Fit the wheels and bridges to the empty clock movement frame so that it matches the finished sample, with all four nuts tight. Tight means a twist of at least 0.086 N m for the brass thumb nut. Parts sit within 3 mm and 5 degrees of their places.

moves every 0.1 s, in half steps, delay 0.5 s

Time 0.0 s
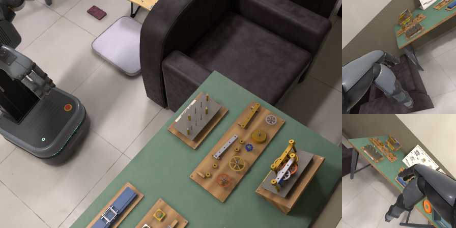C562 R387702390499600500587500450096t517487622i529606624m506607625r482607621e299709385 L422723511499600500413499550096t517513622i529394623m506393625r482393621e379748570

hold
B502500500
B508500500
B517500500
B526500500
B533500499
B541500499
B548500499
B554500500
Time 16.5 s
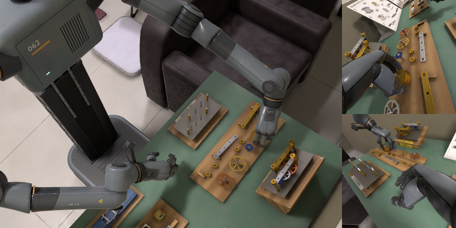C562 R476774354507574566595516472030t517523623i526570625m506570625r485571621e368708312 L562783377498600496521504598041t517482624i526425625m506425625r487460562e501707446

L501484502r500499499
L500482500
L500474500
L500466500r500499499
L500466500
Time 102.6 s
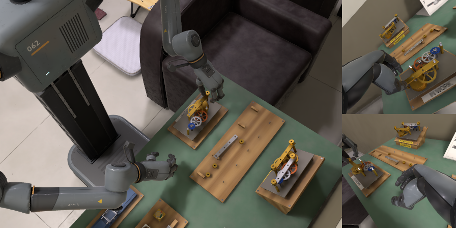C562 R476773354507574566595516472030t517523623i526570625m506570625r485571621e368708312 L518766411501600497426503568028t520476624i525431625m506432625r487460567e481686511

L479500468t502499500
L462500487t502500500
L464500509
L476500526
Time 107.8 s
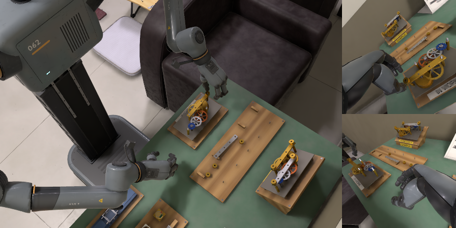C562 R477774354507574566595516472030t517523623i526570625m506570625r485571621e368708312 L522766413501600497426503568030t515477624i525431625m506432625r487460567e482683511

R499500498 L480500505500494500500t502498501i500503500m500503500e490504506
L475502494500456500500t501498500i500503499m500502499e472564496
L479504487500416500500t502485496i499509498m500508497r500500498e456624472
L487504489502396499500t500498500i500501500m500501500r500500501e456646445
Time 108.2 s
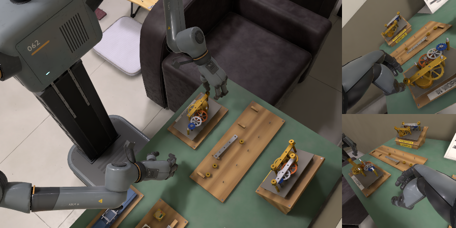C562 R476773354507574566595516472030t517523623i526570625m506570625r485571621e368708312 L522766414501600497426503568027t514475623i525431625m506432625r487460567e482682511

L493504492502398499500t501490498i500504499m500505499r500500498e464632426
L499502494502436499500t502482494i499508498m500508497r500500497
L500502496502474499500t504469486i499516494m500515493r500500497
L503500501502492499500t504471486i499514495m500514494r500500497
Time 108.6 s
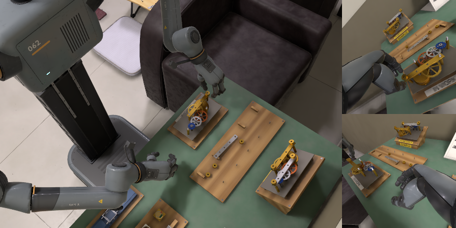C562 R476774354507574566595516472030t517523623i526570625m506570625r485571621e368708312 L518766415501600498418503558023t517473624i525433625m506434625r487460567e479686512

Lt505470486i499513495m500515494r500500497
L503500501500498500500i499514495
R501500502 L504500502500500500500t505470485m500515493r500500497
L504500502500522500500
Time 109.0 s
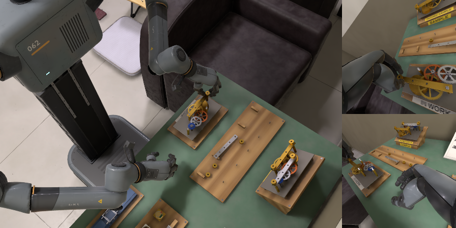C562 R476774354507574566595516472030t517523623i526570625m506570625r485571621e368708312 L517767413502600500400502496009t517465622i525439623m506439623r487460565e471711501

L502500503502546499500r500499497
L502500503500556500500
L504500502500560500500e525424543
L504500502500560500500r500499499
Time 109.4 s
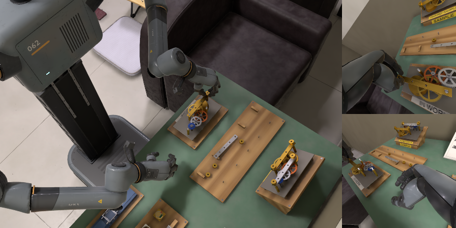C562 R476774354507574566595516472030t517523623i526570625m506570625r485571621e368708312 L516767413503600500400503492006t517463622i525441623m506440623r487460561e471713499

R501500497 L504500500500560500500
L504500500500560500500
L503500501498560501500e533420509
L504500500498560501500
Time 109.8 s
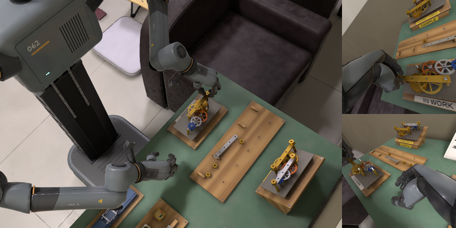C562 R476773354507574566595516472030t517523623i526570625m506570625r485571621e368708312 L516767413503600499402503519006t518463622i525441623m506440623r487459558e473704506

L504500500500556500500
L504500500499536498500t503470485r500499500
hold
L503500498
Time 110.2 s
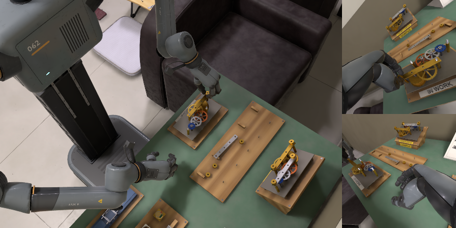C562 R476773354507574566595516472030t517523623i526570625m506570625r485571621e368708312 L516767414502600498419503559006t518463622i525442623m506441623r487458557e478689512

hold
L503500498500498500500t501477490i499510496m500511495
L502500496500482500500t500492498i500504499m500504499
L502500496500460500500t500501500i500499500m500499500
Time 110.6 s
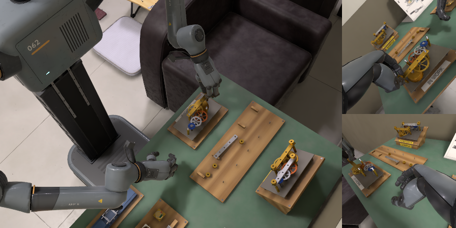C562 R476773354507574566595516472030t517523623i526570625m506570625r485571621e368708312 L516767414501600497446503584006t518463622i525442623m506441623r486458557e485675511

L502500496500440500500i500498500e469570502
L503500498500428500500t501500499i500497500m500498499
L502500496500422500500t501501499i500497500m500498500
L502500499500420500500m500498500
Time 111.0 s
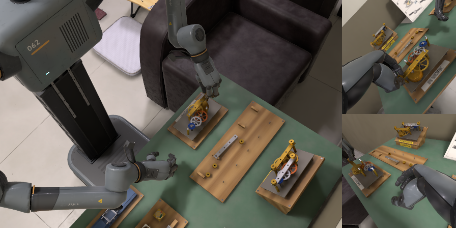C562 R476773354507574566595516472030t517523623i526570625m506570625r485571621e368708312 L516767414501600497446504584006t518463622i525442623m506441623r486457557e485675511

L501500497502420499500i500499500m500499500e473598449
L499500498502424499500t499504501i500499501m500500501r500503510
L500500496502452499500i500501501m500502501
L499502498502480499500i500502501m500503501
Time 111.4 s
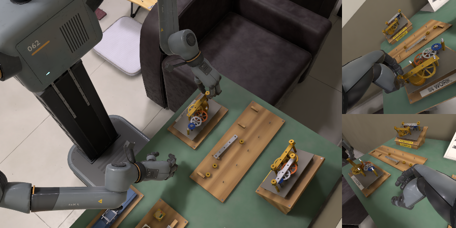C562 R476773354507574566595516472030t517523623i526570625m506570625r485571621e368708312 L517767414502600497418503557011t517467622i525439623m506439623r486457557e478689512

R499500503 Lt500502501i500504500m500504500
L499500503500498500500i500505500m500499500
L500500500500498500500i500505500m500499500
L499500498501500502500t500496499i500502499m500502499
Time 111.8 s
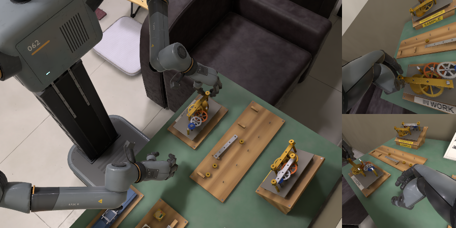C562 R476773354507574566595516472030t517523623i526570625m506570625r485571621e368708312 L517767414503600499400503502015t518469622i525437624m506437623r487458559e471709502

L497500499501522502500t501484496i499507497m500508497r500500498
L498500501500546500500t503472490i499513494m500514494r500500497
L499500503500558500500t504467485i499517492m500517491r500500497e521430548
L498498501500560500500r500500497
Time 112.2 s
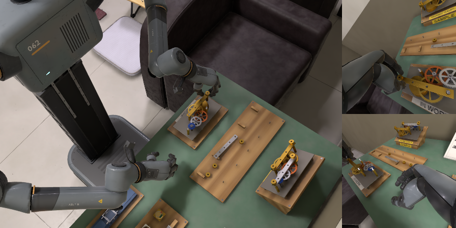C562 R476774354507574566595516472030t517523623i526570625m506570625r485571621e368708312 L517767414503600500400503493016t517473623i525440625m506440624r487460567e470713500

L499498503500560500500i499517493m500517492r500500497
L501498502498560501500r500500497e526420529
L500498500497560499500r500500497
L500500500497558499500t501470485i499518492m500515492r500500497
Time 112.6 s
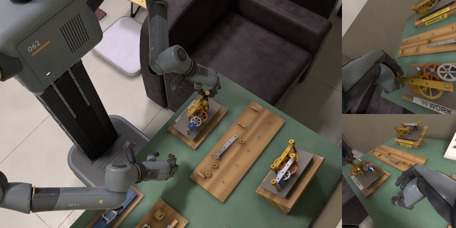C562 R476774354507574566595516472030t517523623i526570625m506570625r485571621e368708312 L517767413503600500400503508008t517466622i524442624m506442624r487460565e472708503

L499500498500558500500t499472487i499518492m500513493
L497498499500554500500t497479491i499515494m500509495r500499498
L497498499500534500500m500508496
R499500498 L500500500500512500500t497476490i499515494m500511495r500499499
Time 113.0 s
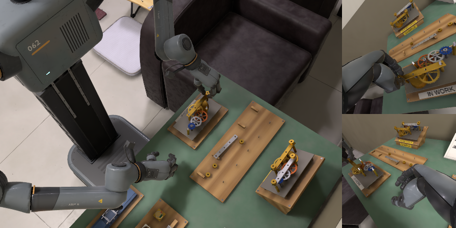C562 R476774354507574566595516472030t517523623i526570625m506570625r485571621e368708312 L517767414502600499413502550005t520465622i524442624m506443624r487460561e477692511

Lt498474488i499516493m500512494r500499499
Lt499471486i499517492m500514492r500499499
Lt500469485i498519492r500499499
L500500500501498502500t500476490i499514494m500511494
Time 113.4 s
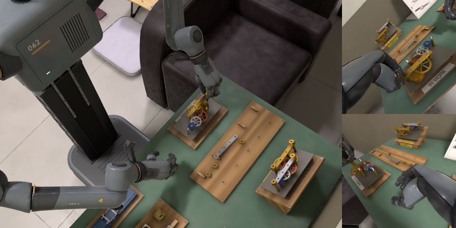C562 R476774354507574566595516472030t517523623i526570625m506570625r485571621e368708312 L517767414502600497442504581005t521465622i524442624m506444623r487460558e483678512

L499500498501482502500t500492497i500505498m500504498
L499500498500462500500t500501500i500499500m500499500r500501501e480540505
L500498500500442500500t500501500i500498500m500499500
L500498500500428500500t500501500i500497500m500499500
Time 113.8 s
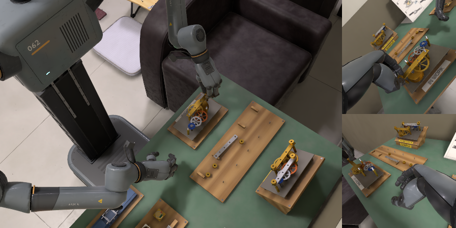C562 R476774354507574566595516472030t517523623i526570625m506570625r485571621e368708312 L517767414501600496446504584006t519465622i524442624m506444624r487458557e484676511

L500498500500420500500t500501500i500498500m500499500
L499500498502420499500t501502499i500496500m500497499e466604462
L499500498502420499500t501503499
L499502498502426499500t498500501i500502500m500503500r500501510
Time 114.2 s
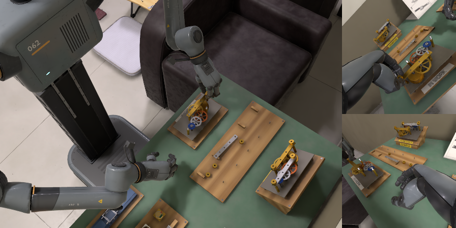C562 R476774354507574566595516472030t517523623i526570625m506570625r485571621e368708312 L517767414501600497435503576008t518467622i524442624m506442624r487458556e482680512

L500502496502452499500m500503501
L498500497502480499500m500503501
L500500500500494500500t500497501i500504500m500499500r500500502
L500500500500496500500t500496500i500502500
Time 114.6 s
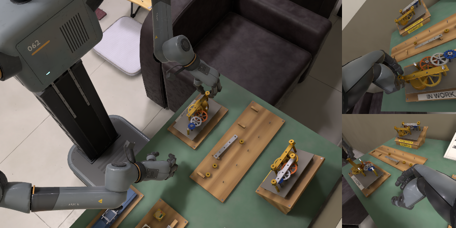C562 R476774354507574566595516472030t517523623i526570625m506570625r485571621e368708312 L517767414502600498405503530013t518469622i525438624m506440624r487459557e474700508

Lt500495500i500499500
L500502500500502500500t501494498i500503499m500504499
L500502500500522500500t502480493i499511496m500511495r500500498e513470522
L501500502500546500500t503474489i499515494m500514493r500500497
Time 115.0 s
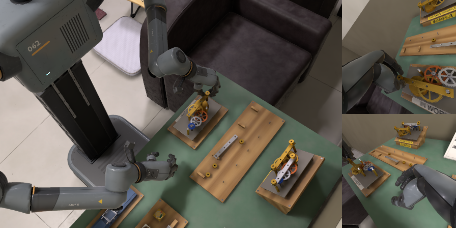C562 R476774354507574566595516472030t517523623i526570625m506570625r485571621e368708312 L517767413503600500400503494013t517469623i525440624m506440625r487460567e470713500

L499500503500556500500i499513495
L499498503500558500500t504472488i499514495m500514494r500500497
L501498502500560500500t504470486i499515494m500516493r500500497
L501500502500560500500t504467483i499518492m500517491r500500497e528422528
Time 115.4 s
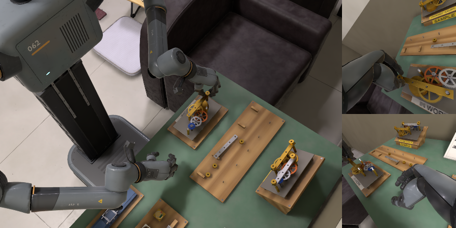C562 R476774354507574566595516472030t517523623i526570625m506570625r485571621e368708312 L517767413503600500400503493011t516467624i525440625m506439625r487460567e470714499

L500500500498560501500r500500497
L500500500498560501500t503469485i499517493m500515492r500500497
L499500498500558500500t500477490i499514494m500511495
L499498498500554500500i499515494m500510495r500499498
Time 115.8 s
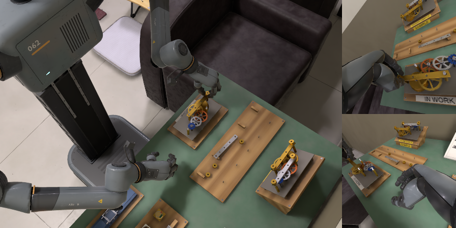C562 R476774354507574566595516472030t517523623i526570625m506570625r485571621e368708312 L516767413503600499405503530006t517465623i524442624m506441624r487460564e474701508

L498498497498534501500t499476489i499517493
Lt501472487i498520492m500510495r500499499
L495498496500502500500t500475489i499518493m500507496r500499499
Lt501472487i498520492m500508495r500499499
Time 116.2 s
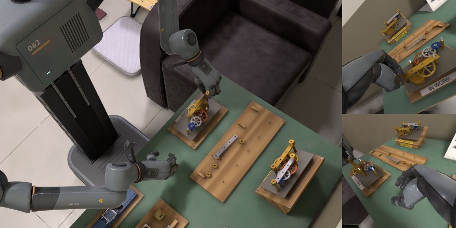C562 R476774354507574566595516472030t517523623i526570625m506570625r485571621e368708312 L517767414502600497427503568006t519464623i525441625m506443624r487460560e480684512

L497498495500498500500t501477491i499516494m500507496
L496498493498482501500t500492498i500506499m500503499
L496498493498462501500t500501500i500499500m500499500r500501501e476544507
L496498493500440500500i500498500m500498500e467570503
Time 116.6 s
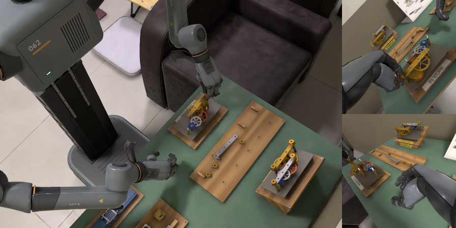C562 R476774354507574566595516472030t517523623i526570625m506570625r485571621e368708312 L517767415501600497446503584005t518464623i525440625m506445623r487459558e484675512

L496498493500426500500t501501500i500498500m500498500
L497498495500420500500t501501500i500497500m500498500
L499498498500420500500t501503500i500496500m500495500r500500501
L499500498500418500500t500504500i500498500m500494500r500501505e472600447
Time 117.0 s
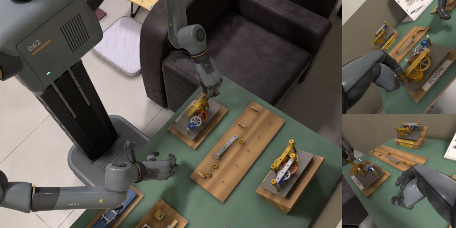C562 R476774354507574566595516472030t517523623i526570625m506570625r485571621e368708312 L517767414501600497442503581006t518465623i525440625m506446623r487458557e483677512

L499500498502422499500t499498500i500505499m500498500r500501509
L499500498502450499500t499495500m500499500
L499500498502478499500t499495500i499506500m500499501
R501500502 Lt499496500i500504500
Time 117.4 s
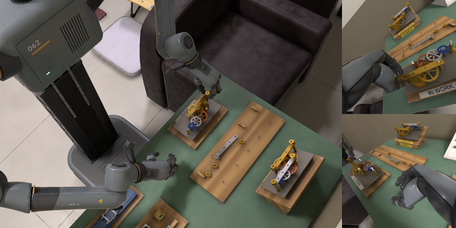C562 R476774354507574566595516472030t517523623i526570625m506570625r485571621e367708312 L517767414502600498410503544012t518468623i525437625m506441624r487459558e475695510

L499500503500496500500t500499500i500499500m500500501
L499502503500496500500t502486495i500506497m500507497r500500498
L501502502500500500500t503475490i499512495m500512494r500500497
L501500502500522500500t502479492i499511496
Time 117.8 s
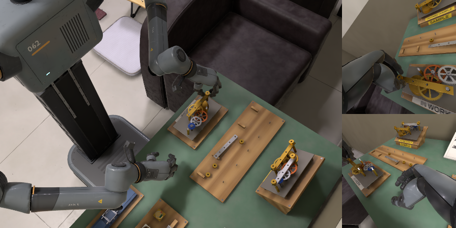C562 R476774354507574566594516472030t517523623i526570625m506570625r485571621e367708312 L517767413503600500400503496014t517468623i525439624m506437624r487460566e470712500

L502500503500546500500t503477490i499512495m500510496r500500497
L502500503500558500500t504474488i499513495m500511495r500500497e523428547
L502498503500558500500t504470486i499515494m500512495r500500497
L502498503500560500500t504468483i499517493m500514493r500500497
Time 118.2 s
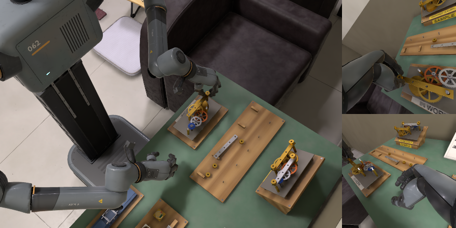C562 R476774354507574566595516472030t517523623i526570625m506570625r485571621e368708312 L517767413503600500400503492010t517466623i525440624m506438625r487460566e470714499

R499500498 L503498501499560498500r500500497
L503498501499560498500
L502498499500560500500t501469484m500512494r500499498e537420511
L501498497500560500500i498520491
